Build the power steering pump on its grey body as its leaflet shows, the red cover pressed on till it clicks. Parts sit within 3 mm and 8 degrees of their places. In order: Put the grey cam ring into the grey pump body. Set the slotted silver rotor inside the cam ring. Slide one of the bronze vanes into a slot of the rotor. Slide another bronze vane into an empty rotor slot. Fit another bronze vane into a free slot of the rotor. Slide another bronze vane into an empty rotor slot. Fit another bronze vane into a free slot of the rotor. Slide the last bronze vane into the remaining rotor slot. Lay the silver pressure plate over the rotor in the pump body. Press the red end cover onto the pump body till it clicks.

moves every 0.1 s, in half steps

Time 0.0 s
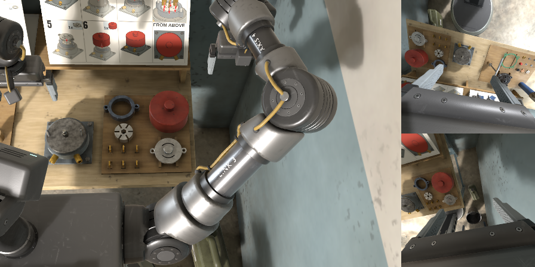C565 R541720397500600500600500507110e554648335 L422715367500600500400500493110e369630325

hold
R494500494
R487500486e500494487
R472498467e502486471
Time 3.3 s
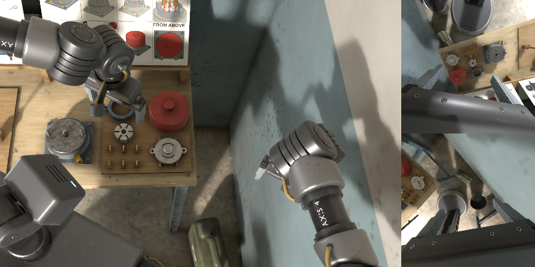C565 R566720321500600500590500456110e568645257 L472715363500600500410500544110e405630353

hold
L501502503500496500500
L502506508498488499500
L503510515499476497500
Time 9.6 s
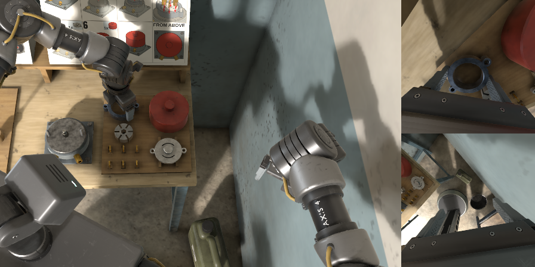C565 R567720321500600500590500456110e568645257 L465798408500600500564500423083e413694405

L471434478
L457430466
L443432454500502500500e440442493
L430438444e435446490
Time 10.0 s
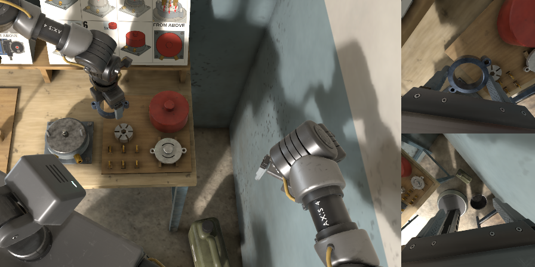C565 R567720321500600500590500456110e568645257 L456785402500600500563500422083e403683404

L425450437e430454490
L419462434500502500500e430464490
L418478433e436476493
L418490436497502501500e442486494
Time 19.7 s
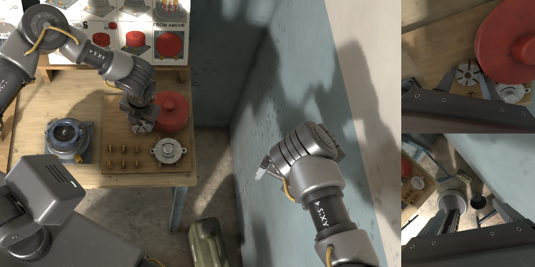C565 R567720321500600500590500456110e568645257 L481799395500600500590500457055e429696399

L498482499
L500462500
L498444499500502500500
L487428495502504501500
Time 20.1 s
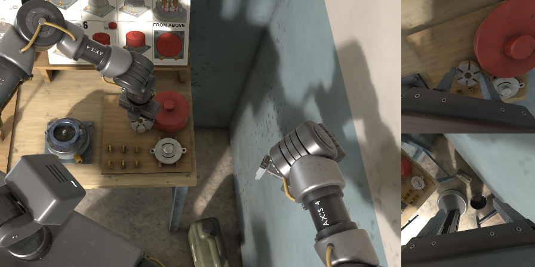C565 R567720321500600500590500456110e568645257 L481792395500600500590500457055e428691399

L469424490500504500500
L443438483500504500500
L422454476500504500500e430454508
L406468472500506500500e420462510
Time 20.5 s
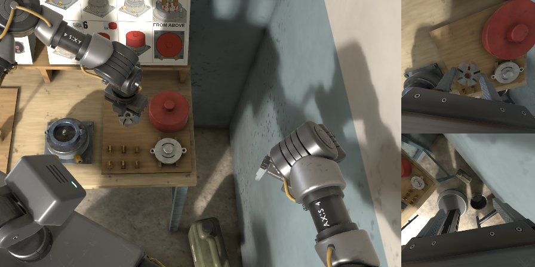C565 R567720321500600500590500456110e568645257 L470779391500600501589500454055e416680399

L396474470e410470511
L393480468497504501500e408478510
L393484468497506501500e409482506
L394494469499506502500e414488504
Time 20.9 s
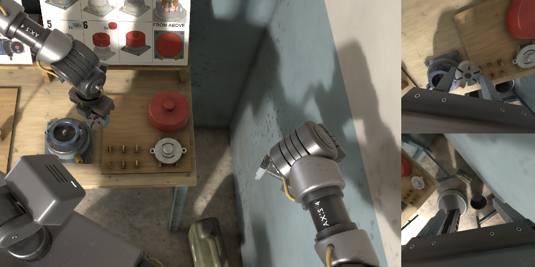C565 R567720321500600500590500456110e568645257 L451775386500600500587500451055e397675401

L399500469500504500500e418496501
L415508473500504500500e433504503
L436514480e456510502
L461516488499502502500
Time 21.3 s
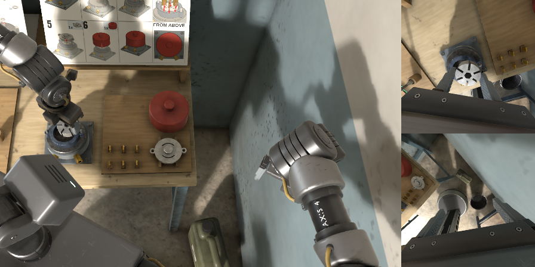C565 R566720321500600500590500456110e568645257 L430776379501600501585500448055e383675402

L482512495
hold
hold
hold
L500498500
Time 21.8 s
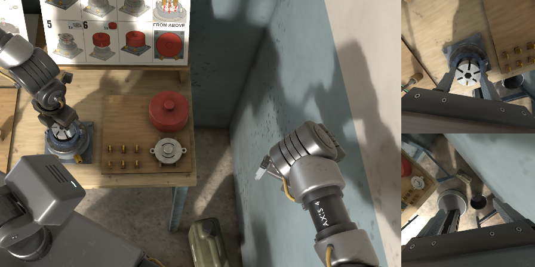C565 R567720321500600500590500456110e568645257 L428778379500600500585500447055e381677402

L502502501
L501504503
L501506503
L500508500
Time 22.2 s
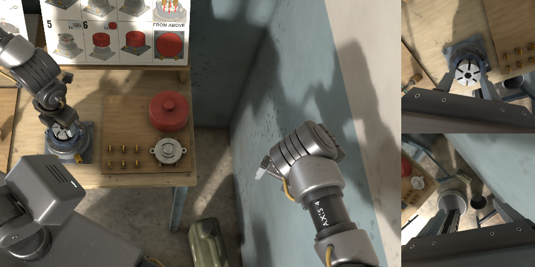C565 R567720321500600500590500456110e568645257 L428779379500600500585500447055e382678403

L501510498
L501510498
L500506500
L498504499
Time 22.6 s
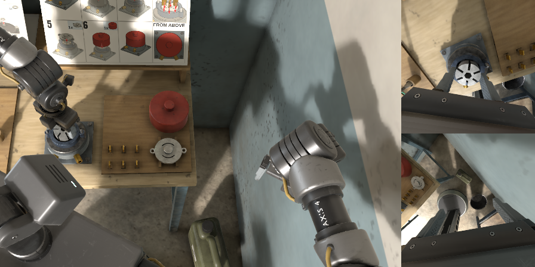C565 R567720321500600500590500456110e568645257 L428781379500600500585500447055e383680404

L498506499
L500506500
L500506500
L500508500
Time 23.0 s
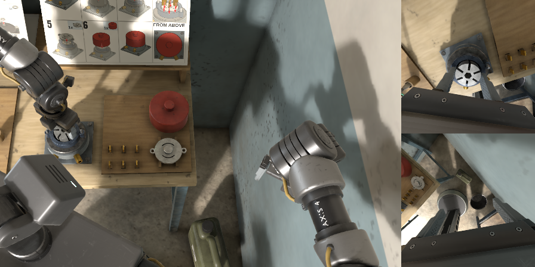C565 R566720321500600500590500456110e568645257 L428783379500600500585500447055e383681404

L500508500
L500508500500502500510
hold
hold
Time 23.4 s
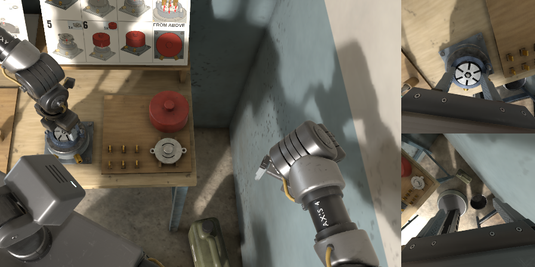C565 R566720321500600500590500456110e568645257 L428785379500600500585500447058e383683405

hold
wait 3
L500492500
L503484499500498500500
L513474498500492500500
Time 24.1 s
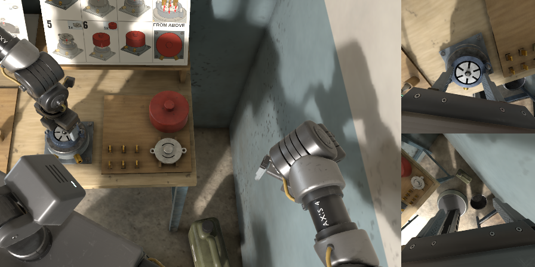C565 R567720321500600500590500456110e568645257 L428784379500600500585500447065e383682404

L526470494500486500460
L550476491500476500460
L570488488500468500460e574478489
L583496485500464500460
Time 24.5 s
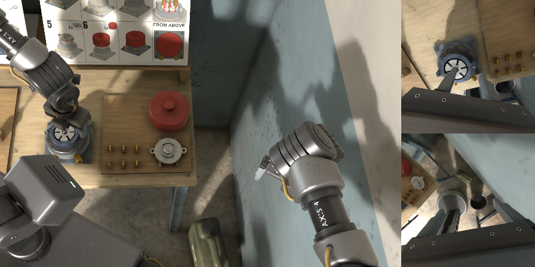C565 R566720321500600500590500456110e568645257 L438778377500600500593500462044e393677402

L584504483500462500472
L574522485500462500500
L563540488500462500500
L548554491501464498500
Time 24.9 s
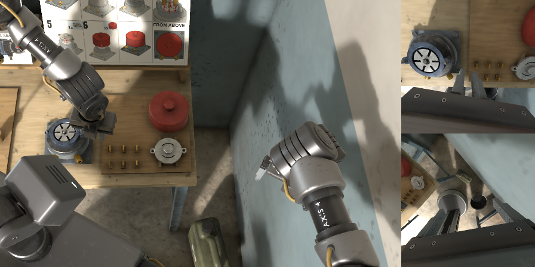C565 R567720321500600500590500456110e568645257 L453781374499600500599501486016e411680401

L535560494501468498500
L522548496499478497500
L513528498498488499500e519520499
L503512499500494500500e511506497
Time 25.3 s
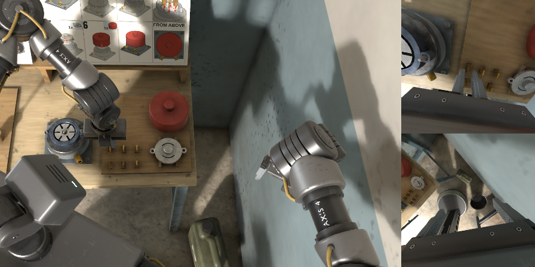C565 R567720321500600500590500456110e568645257 L460793373500600500600500507016e418689402

hold
hold
L500500500
hold
L500504500
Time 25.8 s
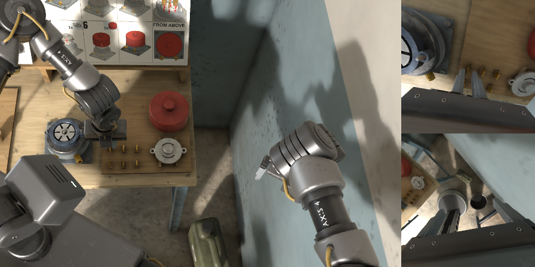C565 R567720321500600500590500456110e568645257 L460793373500600500600500508016e418689402

L500510500
L499518502501502498500
L499522502
L499518502
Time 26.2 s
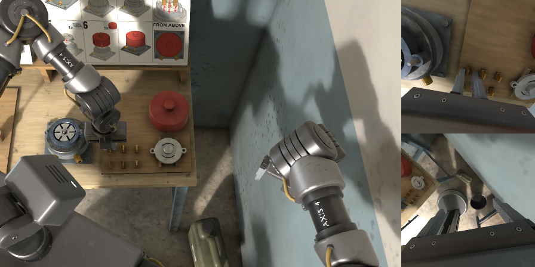C565 R567720321500600500590500456110e568645257 L460797373501600500600499507016e419692402

L500512500
hold
hold
L500500500500500500484
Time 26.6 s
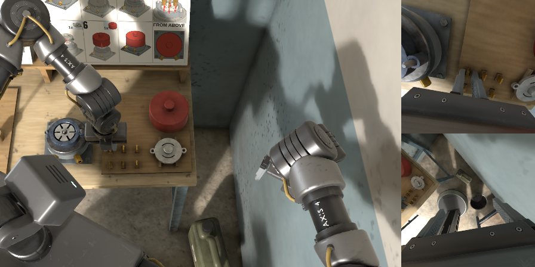C565 R567720321500600500590500456110e568645257 L460798373501600500600499507016e419693403

hold
hold
hold
hold
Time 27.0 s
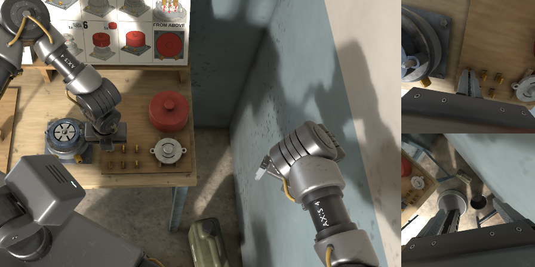C565 R567720321500600500590500456110e568645257 L460798373501600500600499507003e419693403

L498494499
L498488499
L497476501
L492464502500496500500
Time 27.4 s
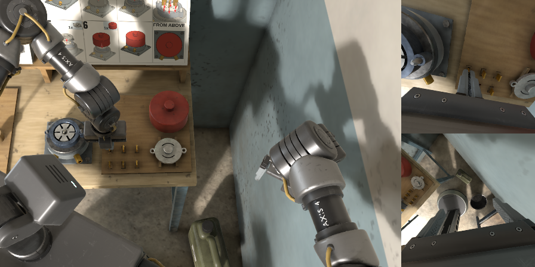C565 R567720321500600500590500456110e568645257 L459795374501600500600499507002e418691402

L481448506500490500500
L466438509500484500500
L447432515499476502500e428440498
L433436519497470501500e413444497
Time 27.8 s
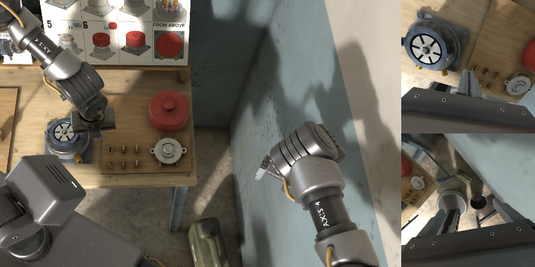C565 R567720321500600500590500456110e568645257 L451782376501600500598499521002e408681402

L420448523500464500500e399458498
L412464525500462500500e392474499
L412486525499464502500e400492501
L421504521499470502500e415508502
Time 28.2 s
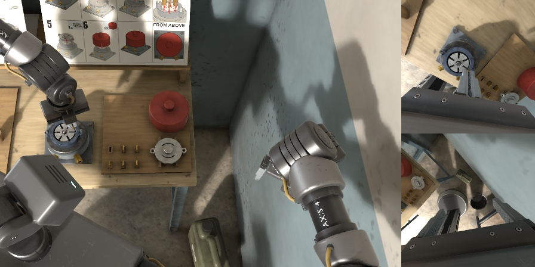C565 R566720321500600500590500456110e568645257 L435775380501600500590499544002e386675402

L439516517500476500500e438516501
L459520512500482500500e460520503
L478516507500490500500
L492512502501496503500
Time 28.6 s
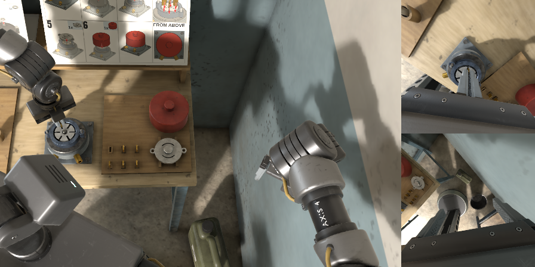C565 R566720321500600500590500456110e568645257 L425779383501600500583499556002e375679402

L497506501
L500502500500500500500
hold
hold
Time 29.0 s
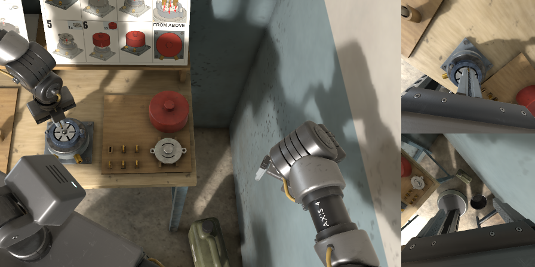C565 R566720321500600500590500456110e568645257 L425780383500600500583500556002e376679403

hold
L500502500
L502504501500498500500
L500506500
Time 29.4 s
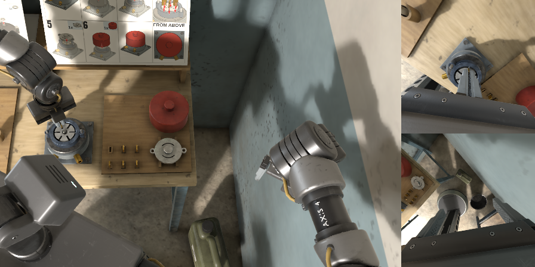C565 R567720321500600500590500456110e568645257 L425780383500600500582500557002e376680403

L500506500
L500504500
L500504500
L500504500
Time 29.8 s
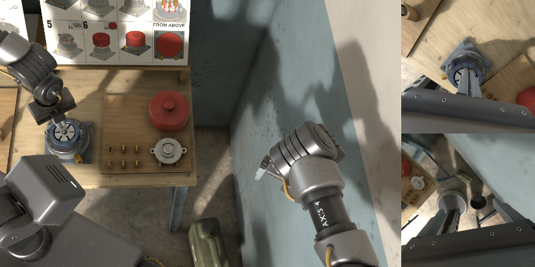C565 R566720321500600500590500456110e568645257 L425781383500600500582500557002e376681403

L500504500
L500506500
L500510500
L500512500
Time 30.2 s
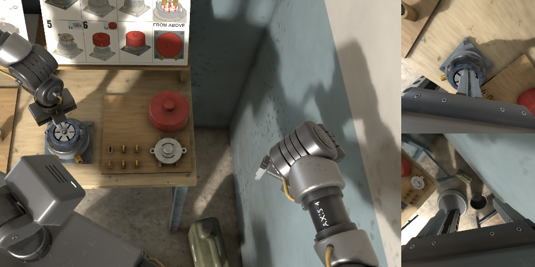C565 R566720321500600500590500456110e568645257 L425783383500600500582500557002e377682404

L500510500
L500508500
L500506500500500500511
hold
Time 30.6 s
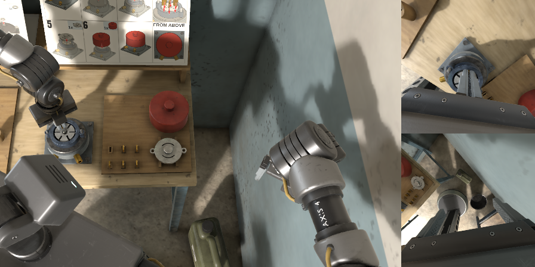C565 R566720321500600500590500456110e568645257 L425785383500600500583500557002e377683405

hold
L498500499
hold
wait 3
L500494500
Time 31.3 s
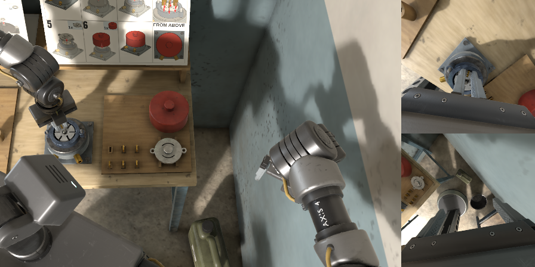C565 R567720321500600500590500456110e568645257 L425785383500600500582500557013e377683405

L503488499500502500500
L514482491500506500500
L526478482500510500500
L546478470500518500500
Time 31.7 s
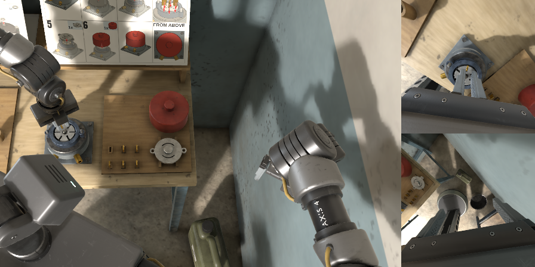C565 R566720321500600500590500456110e568645257 L428781382501600500585499553013e380680404

L563482459500524500500e584474491
L578498451500530500500e609486490
L585518448500534500500e621508490
L583536447500536500500e621528490
